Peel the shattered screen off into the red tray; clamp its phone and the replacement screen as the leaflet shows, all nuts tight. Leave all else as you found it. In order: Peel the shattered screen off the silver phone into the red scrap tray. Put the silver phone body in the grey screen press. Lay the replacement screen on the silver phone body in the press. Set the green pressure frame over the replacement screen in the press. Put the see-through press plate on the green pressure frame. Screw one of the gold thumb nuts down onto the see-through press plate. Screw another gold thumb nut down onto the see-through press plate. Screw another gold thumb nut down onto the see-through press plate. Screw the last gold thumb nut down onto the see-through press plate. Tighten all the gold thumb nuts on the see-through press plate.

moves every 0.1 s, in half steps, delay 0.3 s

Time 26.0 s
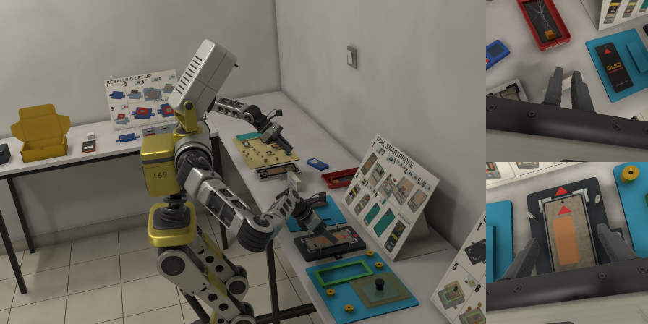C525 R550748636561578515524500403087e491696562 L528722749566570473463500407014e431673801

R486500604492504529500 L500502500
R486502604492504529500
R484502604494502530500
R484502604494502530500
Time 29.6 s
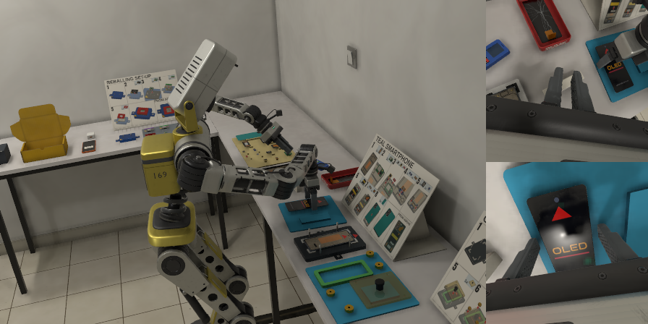C525 R541759703500600500516500401070e512700637 L528722749566570473463500407014e431673801

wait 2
R500476500
R501448496
R504426480
R508422460
R513446430499496502500
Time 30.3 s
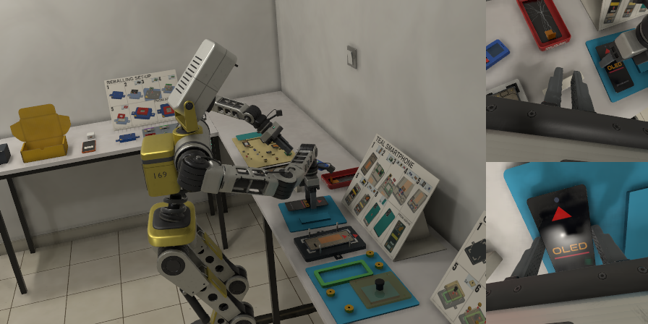C525 R542756703500600500516500401070e514698636 L528722749566570473463500407014e431673801

R517478403
R520496392500496500500
R520500392500496500500
R520502392499496502500
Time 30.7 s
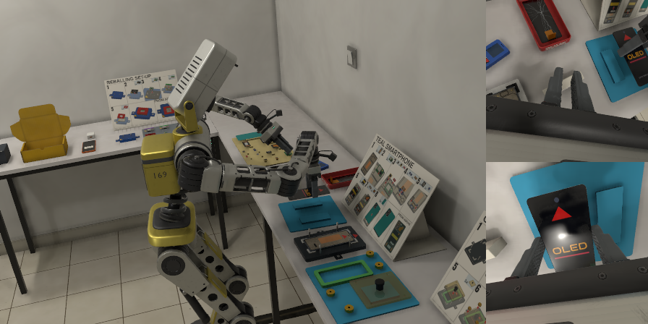C525 R544743691500600500517500402070e517694622 L528722749566570473463500407014e431673801

R520502392499496502500
R520500392500496500500
R519500393500496500500
R519504395500496500500
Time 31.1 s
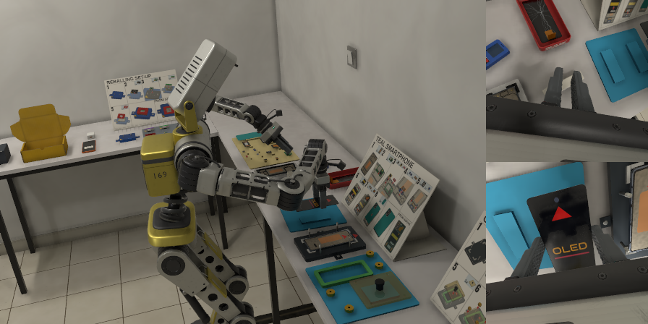C525 R549743664500600500520500402070e516694600 L528722749566570473463500407014e431673801

R518512402500496500500
R513530425
R508548454497498501500
R505548478
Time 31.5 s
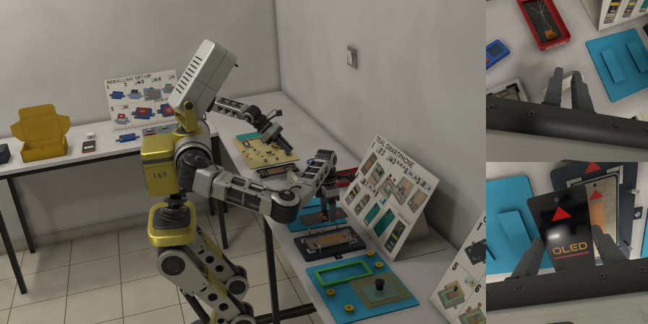C525 R552743644501600500523500403070e510693583 L528722749566570473463500407014e431673801

R502536494
R500522500
hold
hold
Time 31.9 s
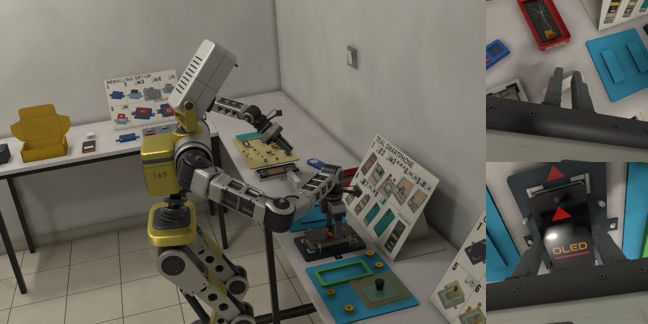C525 R554752635500600499524499403070e507696581 L528722749566570473463500407014e431673801

hold
R499508502501502498500
R499514502
R500514500
R502510501502500501500
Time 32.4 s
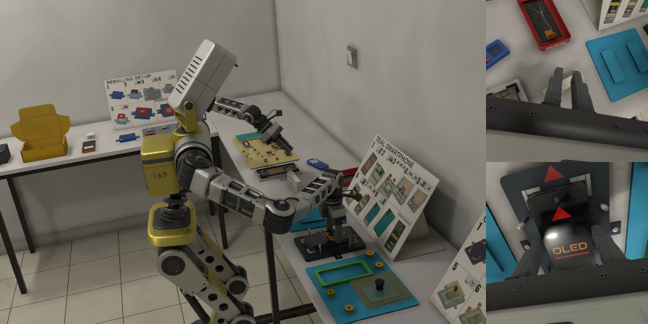C525 R554754635500600499524499403070e507697581 L528722749566570473463500407014e431673801

hold
hold
R500500500500500500510
hold
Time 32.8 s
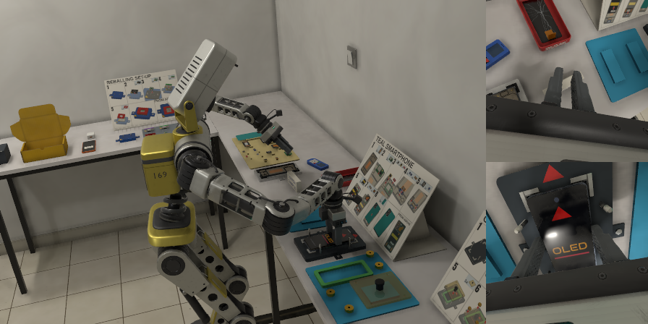C525 R554757636500600500523500403070e507698581 L528722749566570473463500407014e431673801

hold
hold
hold
hold
